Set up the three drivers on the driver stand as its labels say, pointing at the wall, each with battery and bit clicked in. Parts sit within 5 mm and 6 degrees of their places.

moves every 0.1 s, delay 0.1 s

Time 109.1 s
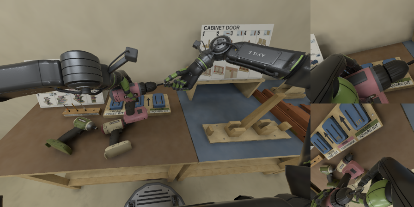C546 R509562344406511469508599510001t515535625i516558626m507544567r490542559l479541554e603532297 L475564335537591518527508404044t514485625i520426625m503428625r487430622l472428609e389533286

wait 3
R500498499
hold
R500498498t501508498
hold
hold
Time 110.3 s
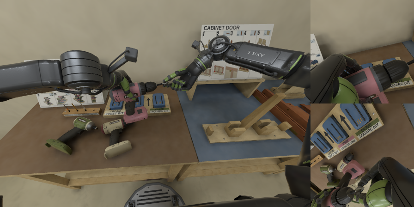C546 R508562344406511469508599510002t515535625i516558626m507544567r490542559l479541554e603531297 L475564335537591518527508404044t514485625i520426625m503428625r487430622l472428609e389533286

R494499497
R495499496
R497499497
hold
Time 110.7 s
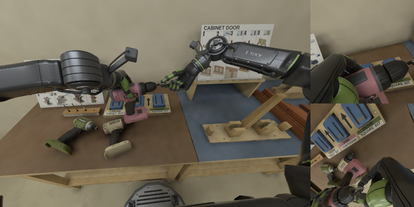C546 R506562343406511469508599510002t515535625i516558626m507544567r490542559l479541554e602531298 L475564335537591518527508404044t514485625i520426625m503428625r487430622l472428609e389533286

hold
hold
Rt504508499i501497499
Rt524518495i499521502m499497513r500498504l501499501
Rt542532483i502554494m498519548r499501533l501497515
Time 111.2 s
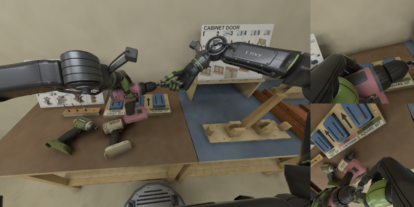C546 R506562343406511469508599511001t517536625i516559626m507544567r490542559l479541554e602531298 L475564335537591518527508404044t514485625i520426625m503428625r487430622l472428609e389533286

Rt544545469i506573478m496570556r495537560l495512541
Rt524548459i507560473m498604526r491593542l485553547
Rt500540464i509534477m500587493r493597510l479580520
Rt495523477l485570492
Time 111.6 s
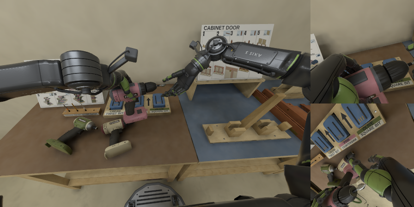C546 R506562343406511469508599511028t567586590i521634606m503624623r484600621l470567604e602531298 L475564335537591518527508404044t514485625i520426625m503428625r487430622l472428609e389533286

Rt492511489i504506494m501512490r500521486l493536481
Rt495505496m500507494r500508493l500511490
R498500498501500498500r500505495l501504496
R494502498502500495500t498501501m500504496r500505496l501502498
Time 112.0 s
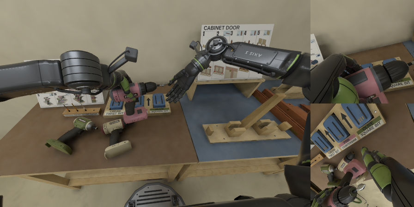C546 R506562343406512469509599511028t557604573i526643598m504650605r482641601l459621587e602531298 L475564335537591518527508404044t514485625i520426625m503428625r487430622l472428609e389533286

R489505498503500490500t499500501m500502497r500503497
R485508499504501486500t501499501m500502498
R483509499505502484500t498501500e476477509
R482510498505502483500t499500500
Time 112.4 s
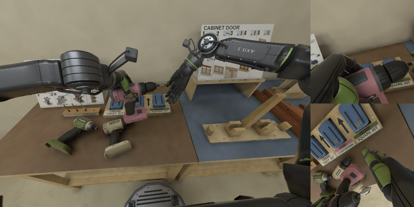C546 R501566343409528471525596515030t556604574i526643597m504653602r482644598l460623585e597527300 L475564335537591518527508404044t514485625i520426625m503428625r487430622l472428609e389533286

R482509497505502484500t501500500
R483508497504502486500t501499500
R485505497503501491500t500500501
R486502496502501496500t501500500
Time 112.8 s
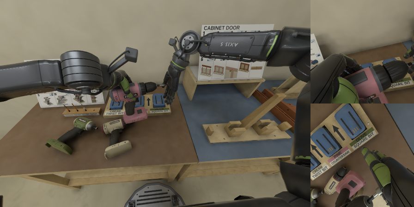C546 R494571343417550476546586521031t557603574i526643597m504654602r482645597l460623585e584516304 L475564335537591518527508404044t514485625i520426625m503428625r487430622l472428609e389533286

R489500495t499501500
R494499496
R497499497t501500500
Lt504452482i501524494m501512496r501506499l500503500
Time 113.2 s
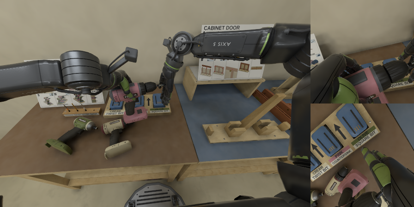C546 R491572342417551477547586521030t557604574i526643597m504654602r482645597l460623585e582516305 L475564335537591518527508404044t514485624i520426625m503428625r487430622l472427609e389533286

hold
Rt499500500
hold
R499498498
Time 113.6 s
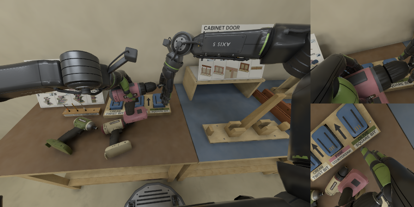C546 R490572342417551477547586521031t558603574i526643597m504654602r482645597l460623585e582516305 L474564335537591518527508404044t514485624i522426625m504428625r487430622l472427609e389533286

R499496498
R498495497t497501500
R497495496t499501500
R495496495
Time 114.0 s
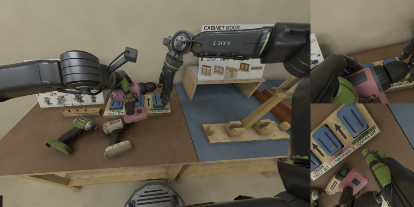C546 R490571342417551477547586521030t556604574i526643597m504654602r482645597l460623585e582515305 L474564335536591518527508404044t513485624i522426625m504428625r488430622l472427609e389533286

R494497494
R494497494
hold
hold
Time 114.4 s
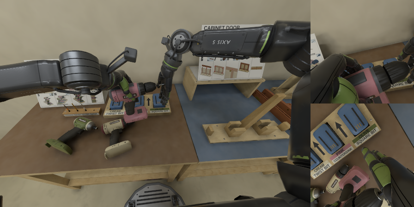C546 R489570341417551477547586521030t556604574i526643597m504654602r482645597l460623585e581515305 L474564335537591518528508404044t512486624i522426625m504428625r487429622l472426609e389533286

Lt507452482r500508498
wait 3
R497499496
R496498495
R494497494
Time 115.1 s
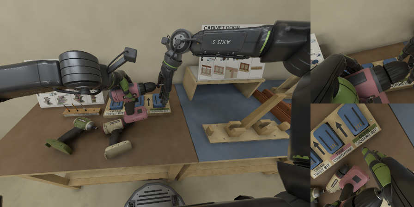C546 R489570341417551477547586521030t556604574i526643597m504654602r482645597l460623585e581515305 L474564335537591518527508404044t513486624i522426625m504428625r487429622l472426609e389533286

R492497494
R492498494
Li498523493l501503500
hold
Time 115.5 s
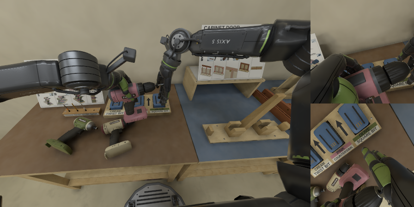C546 R488569340417551477547586521030t556604574i526643597m504654602r482645597l460623585e581514305 L474564335536591518528508404044t511486624i522427625m504428625r487429622l471426610e389533286

R495499496500500499500
Ll502502500
hold
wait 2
R495499496
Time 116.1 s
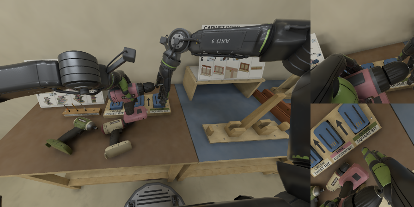C546 R487569340417551476547586521030t556604574i526643597m504654602r482645597l460623585e580514305 L474564335537591518528508404044t510486624i520426625m503428625r486429622l471424610e388533286

R494498495
R492498494
R490498493 Ll501501500
R490498493
hold
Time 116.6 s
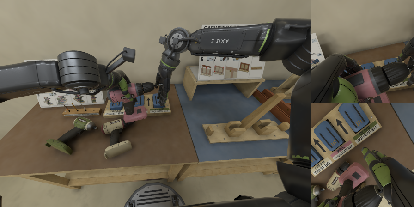C546 R486569339417551476547586521030t556604574i526643597m504654602r482645597l460623585e580514305 L473564335537591518528508404044t509486624i520427625m503428626r486429622l471423610e388533286

hold
hold
R499501499e495497500
R504502502
